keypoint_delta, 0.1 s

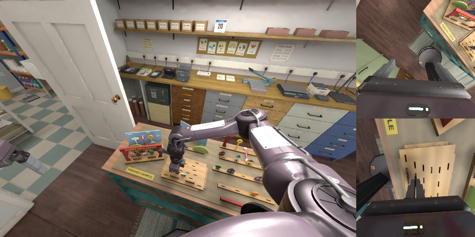R -5 691 326, -1 100 0, 29 0 96, 2. L -448 345 138, 0 100 0, 93 0 37, 110. Base. Head -22 42. Camera 776, 0 67 75, 100 -1 0

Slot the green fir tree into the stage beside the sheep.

R505500498489501509487500500 L500500500 B500500500
